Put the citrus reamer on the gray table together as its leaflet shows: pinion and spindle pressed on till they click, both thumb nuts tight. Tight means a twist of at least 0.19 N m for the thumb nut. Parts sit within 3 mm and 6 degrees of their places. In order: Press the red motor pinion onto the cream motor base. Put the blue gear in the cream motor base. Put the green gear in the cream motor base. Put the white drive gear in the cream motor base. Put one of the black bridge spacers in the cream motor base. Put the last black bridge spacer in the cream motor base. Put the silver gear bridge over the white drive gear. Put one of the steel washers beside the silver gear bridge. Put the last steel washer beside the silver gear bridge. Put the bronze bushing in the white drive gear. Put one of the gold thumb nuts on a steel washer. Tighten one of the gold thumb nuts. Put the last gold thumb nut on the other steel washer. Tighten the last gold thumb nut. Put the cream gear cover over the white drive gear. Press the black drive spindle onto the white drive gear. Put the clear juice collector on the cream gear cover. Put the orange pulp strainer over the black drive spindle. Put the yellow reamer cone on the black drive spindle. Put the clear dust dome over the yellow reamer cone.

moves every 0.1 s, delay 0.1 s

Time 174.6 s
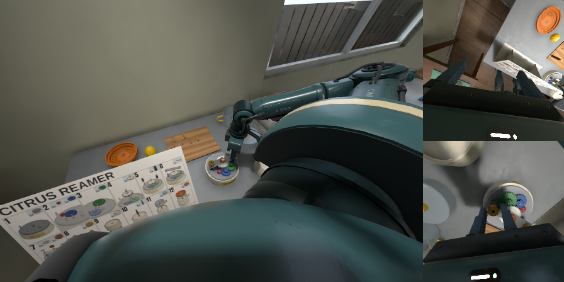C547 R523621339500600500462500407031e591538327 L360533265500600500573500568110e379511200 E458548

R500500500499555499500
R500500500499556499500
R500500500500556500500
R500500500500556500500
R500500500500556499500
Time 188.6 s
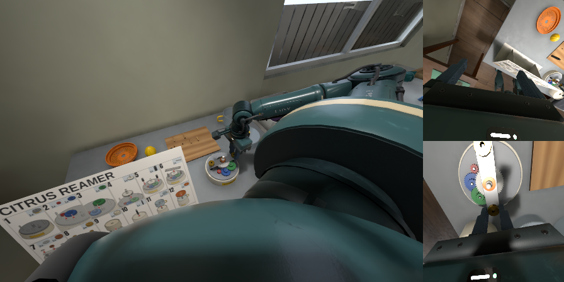C547 R523621339501600499471501596024e591539327 L360533265500600500573500568110e379511200 E458548

R500501500499556500500
R500501500499556500500
R500501500499556499500
R500501500499556499500
R500501500500556500500
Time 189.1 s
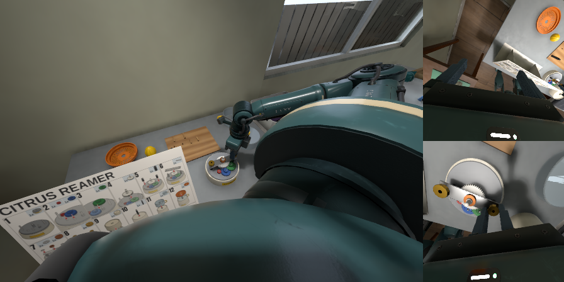C547 R523621339500600499559500580024e591539327 L360533265500600500573500568110e379511200 E458548

R500501500500556500500
R500501500499556499500
R500501500499556499500
R500501500500556500500
R500501500500556500500
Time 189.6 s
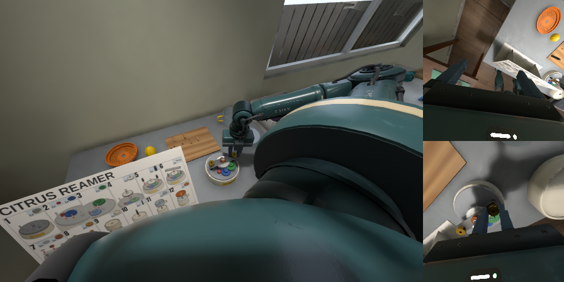C547 R523621339500600499599500490024e591539327 L360533265500600500573500568110e379511200 E458548

R500501500499556499500
R500501500499556499500
R500501500499556500500
R500501500500552500500
R500501500500533500500
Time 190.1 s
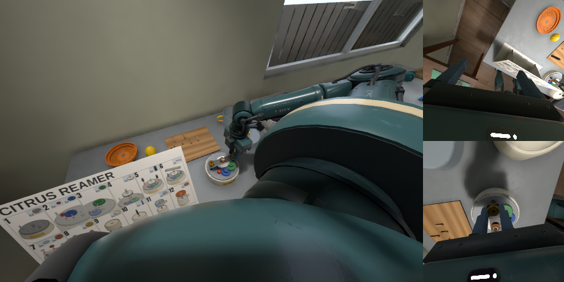C547 R523622339500600500533500405024e591539327 L360533265500600500573500568110e379511200 E458548

hold
R500500500499502500500
hold
hold
R500500500500477500514
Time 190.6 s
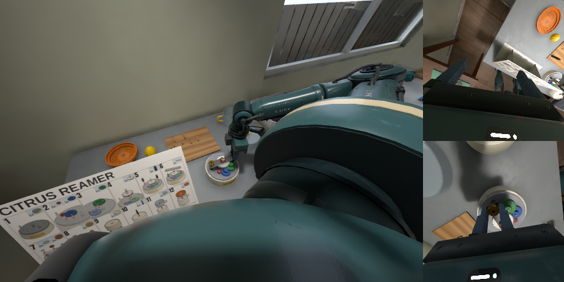C547 R523622339500600499513499401024e591539327 L360533265500600500573500568110e379511200 E458548

R500500500500455500508
R500500500500447500500
R500500500501447500500
R500500500501446501500
R500500500500446501500
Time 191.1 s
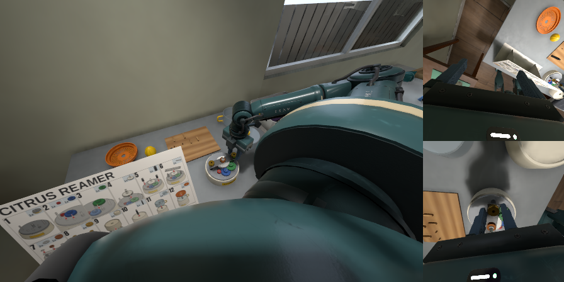C547 R523622339501600500581499442032e591539327 L360533265500600500573500568110e379511200 E458548

R501500500500446500500
R500500500501446500500
R500500500501446501500
R500500500500447501500
R500500500500446500500
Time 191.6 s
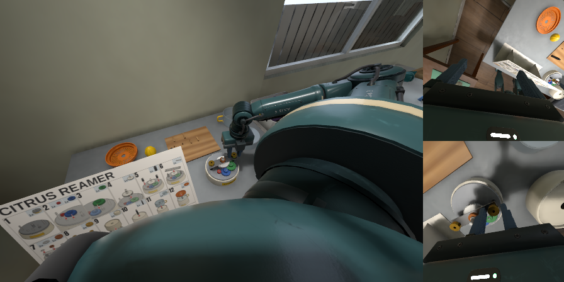C547 R523622339500600500593500537032e591539327 L360533265500600500573500568110e379511200 E458548

R499500500500446500500
R500500500501446500500
R500500500501446501500
R500500500500446501500
R500500500500446500500
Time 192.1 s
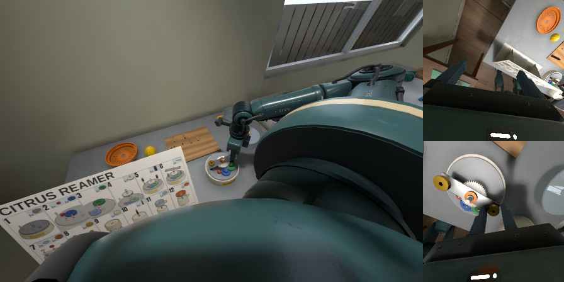C547 R523622339500600500529500596032e591539327 L360533265500600500573500568110e379511200 E458548

R500500500500446500500
R500499500500447500500
R500499500500447501500
R500500500501447501500
R501500500501446500500
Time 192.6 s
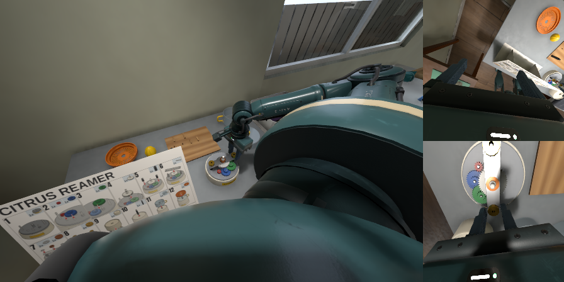C547 R523621339500600499428501569032e591539327 L360533265500600500573500568110e379511200 E458548

R500500500500446500500
R500500500500446500500
R500500500500446501500
R500500500500447501500
R500500500501451500500
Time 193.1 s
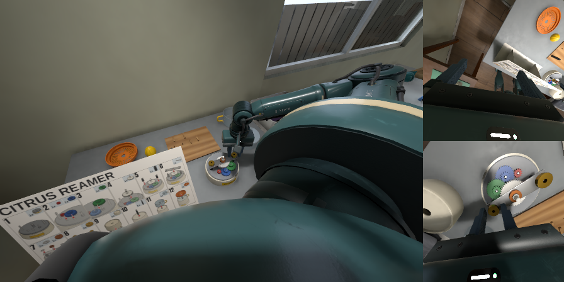C547 R523621339500600499403500476032e591538327 L360533265500600500573500568110e379511200 E458548

R500500500501468500500
R500500500500488500500
hold
hold
R500500500500522500468
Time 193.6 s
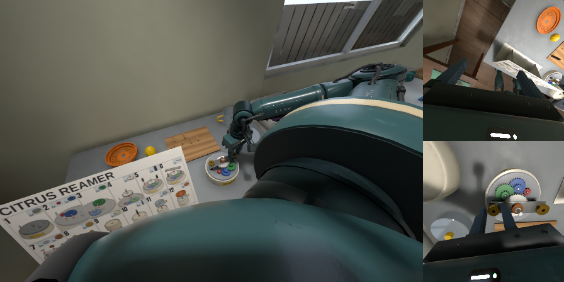C547 R523621339500600499419500442032e591539327 L360533265500600500573500568110e379511200 E458548

R500500500500544500500
R500500500499554499500
R500500500499554499500
R500500500500554500500
R500500500500554500500
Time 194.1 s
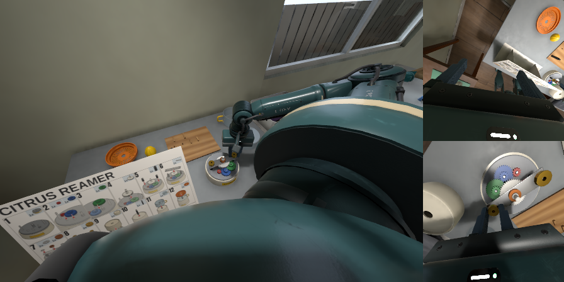C547 R523621339500600499402500519023e591539327 L360533265500600500573500568110e379511200 E458548

R500500500500554499500
R500500500499554499500
R500500500499554500500
R500500500500554500500
R501500500500554499500
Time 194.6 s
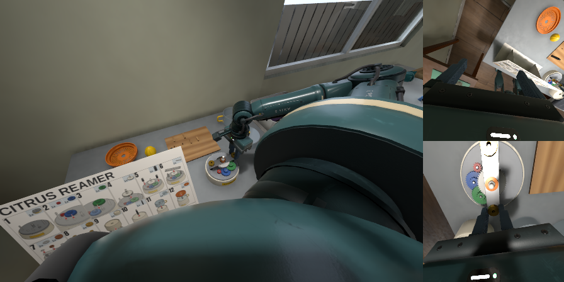C547 R523621339500600499454501589023e591539327 L360533265500600500573500568110e379511200 E458548

R501500500499554499500
R501500500499554499500
R500500500499554500500
R500500500499554500500
R500500500499554499500
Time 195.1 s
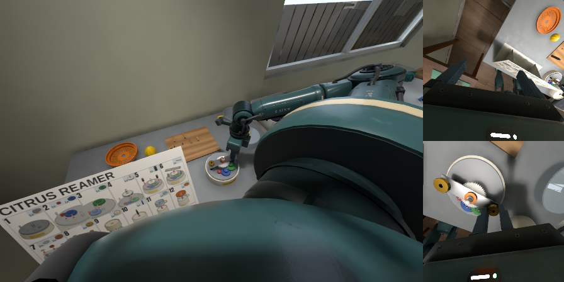C547 R523621339500600500558500581023e591539327 L360533265500600500573500568110e379511200 E458548

R500500499499554499500
R500500499500554500500
R500500499500554500500
R500500499499555500500
R500500499499555500500
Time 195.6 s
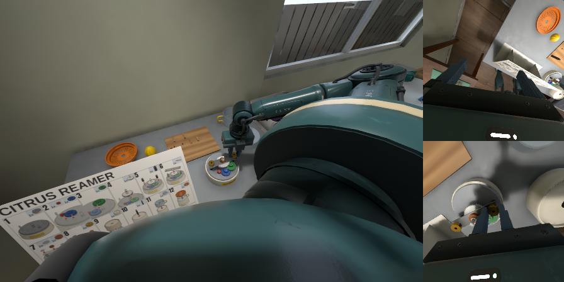C547 R523621339500600500600500495023e591539327 L360533265500600500573500568110e379511200 E458548

R500500500499552499500
R500500500500491500500
hold
hold
hold
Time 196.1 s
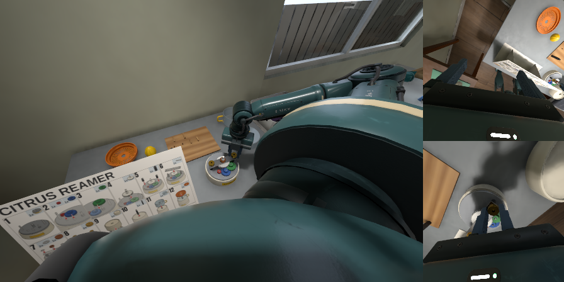C547 R523621338500600499596500474024e591539327 L360533265500600500573500568110e379511200 E458548

hold
R500500500500510500500
R500500500500519500500
R500500500500523500500
R500500501500524500500
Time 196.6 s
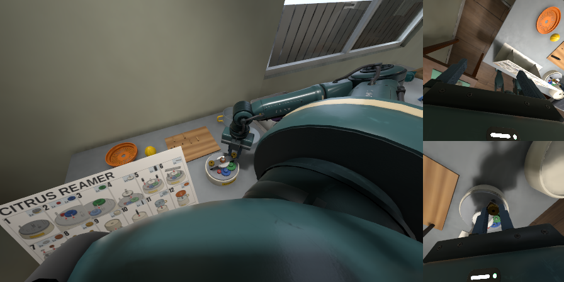C547 R523621338500600500591500457024e591539327 L360533265500600500573500568110e379511200 E458548

R500500501500524500500
R500500500500522500500
R500500500500513500500
R500500500500505500500
hold
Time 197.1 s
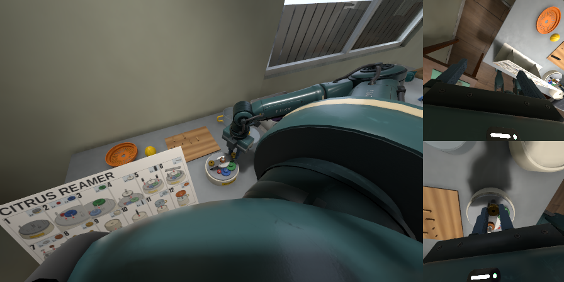C547 R523621339500600500572500430024e591538327 L360533265500600500573500568110e379511200 E458548

hold
R500500500500507500500
R500500500499513500500
R500500500499516500500
R500500500500515500500
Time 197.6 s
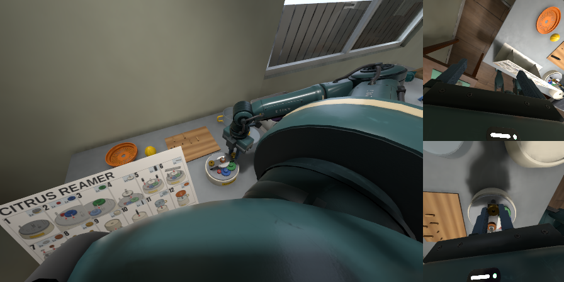C547 R523621339500600499563500422024e591539327 L360533265500600500573500568110e379511200 E458548

R500500500500509500500
hold
R500500500500501500500
hold
hold
R500500500500508500500
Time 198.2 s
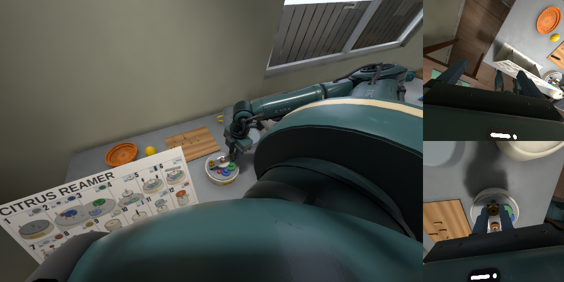C547 R523621339500600499554500416024e591538327 L360533265500600500573500568110e379511200 E458548

R500500500500516500500
R500500500500519500500
R500500500500518500500
R500500500500512500500
hold
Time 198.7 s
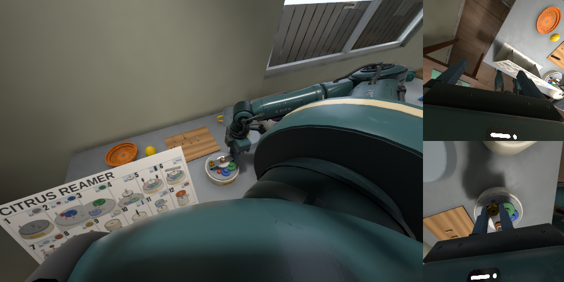C547 R523621339500600500529500404024e591538327 L360533265500600500573500568110e379511200 E458548

hold
R500500500500500500514
R500500500500500500508
hold
hold
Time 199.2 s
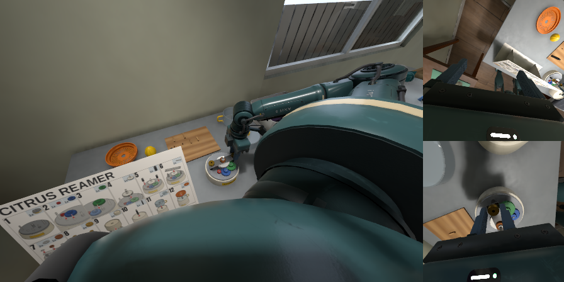C547 R523621339500600500528500404031e591538327 L360533265500600500573500568110e379511200 E458548

R500500500500497500500
R500500500500478500500
R500500500500459500500
R500500500500449500500
R500500500501447500500
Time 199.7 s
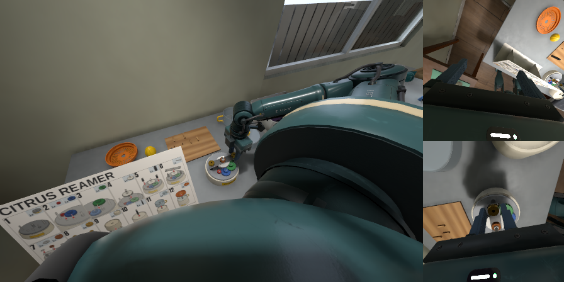C547 R523621339500600499564500423031e591539327 L360533265500600500573500568110e379511200 E458548

R500500500501447500500
R500500500501448500500
R500500500500448501500
R500500500500451501500
R501500500501469500500
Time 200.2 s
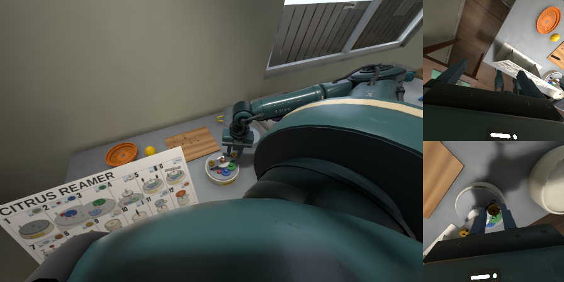C547 R523621339500600499600500509031e591539327 L360533265500600500573500568110e379511200 E458548

R500500500501488500500
R500500500500498500500
R500500500500500500468
hold
hold
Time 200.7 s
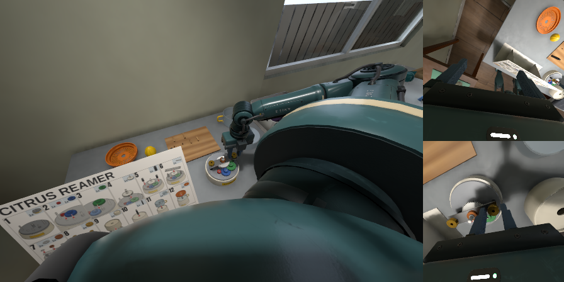C547 R523621339500600500596500528026e591538327 L360533265500600500573500568110e379511200 E458548

hold
hold
hold
R500500500500508500500
R500500500499516500500
R500500500499519500500
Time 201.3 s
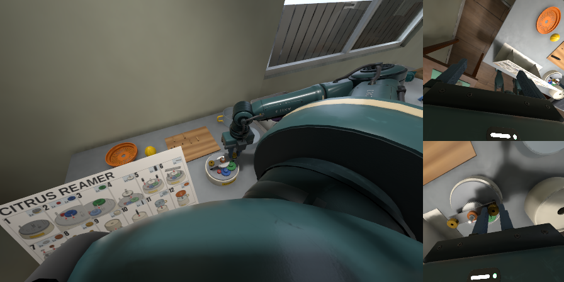C547 R523621339500600500598500521024e591538327 L360533265500600500573500568110e379511200 E458548

R500500500500520500500
R500500500500520500500
R500500500500518500500
R500500501500511500500
hold
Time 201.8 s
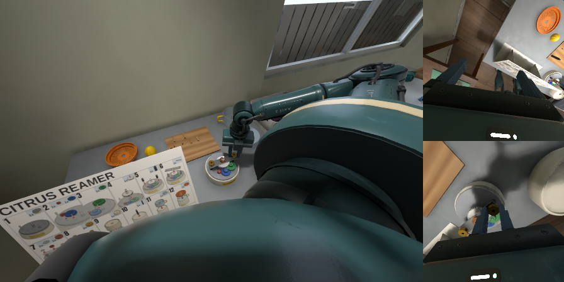C547 R523621339500600500599500488024e591538327 L360533265500600500573500568110e379511200 E458548

R500500500
hold
R500500500500500500515
R500500500500500500508
hold
hold
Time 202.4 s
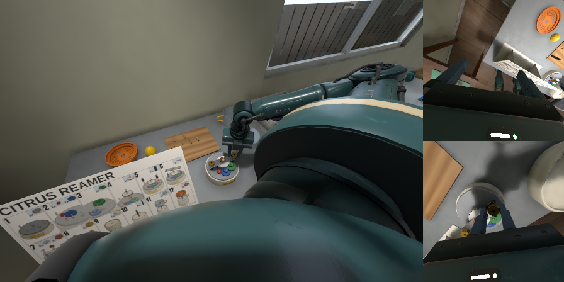C547 R523621339500600500599500486031e591538327 L360533265500600500573500568110e379511200 E458548

hold
hold
R500500500500500500468
hold
hold
hold
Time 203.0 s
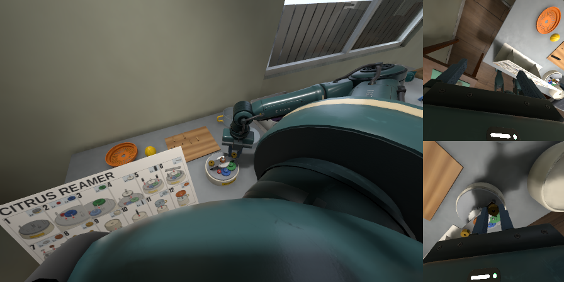C547 R523621339500600500599500487024e591538327 L360533265500600500573500568110e379511200 E458548

R500500500500505500500
R500500500500514500500
R500500500500521500500
R500500500500524500500
R500500500499520500500
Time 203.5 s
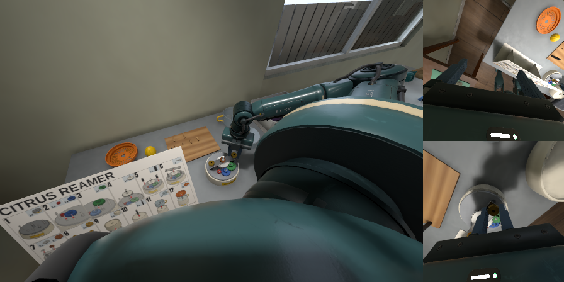C547 R523621339500600500592500461024e591538327 L360533265500600500573500568110e379511200 E458548

hold
R500500500500503500500
hold
hold
R500500500500509500500
